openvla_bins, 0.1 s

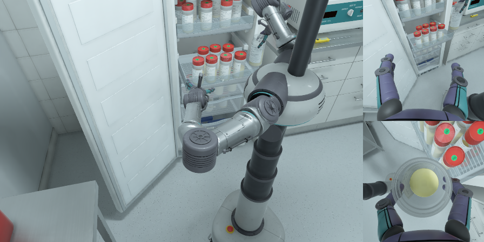R 382 -385 1272, -42 60 68, 19 -67 71, 59, tips 0 -36 96, 8 34 97, -8 35 97. L 69 -129 956, 16 -41 90, 96 27 -5, 83, tips 0 50 96, 8 -49 97, -8 -49 97. Camera 1720, -4 -73 -68

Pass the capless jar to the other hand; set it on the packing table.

120 137 120 127 122 121 136 128 128 128 128 128 128 128 128 128 130 129 133 128 129 126 255 128 128 128 128 128 128 128 128 128
